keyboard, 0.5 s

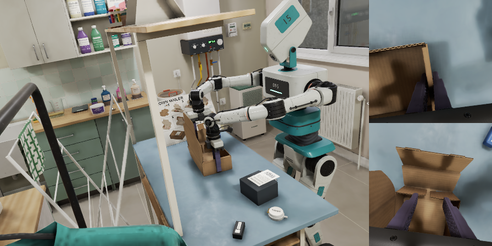R 6 670 1479, 1 100 1, 97 -1 25, 57. L 62 748 1256, 2 100 -6, 25 -7 -97, 12. Base. Camera 773, -5 36 93, 99 15 0

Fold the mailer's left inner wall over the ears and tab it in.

R> d3 r8 s1 L> x5
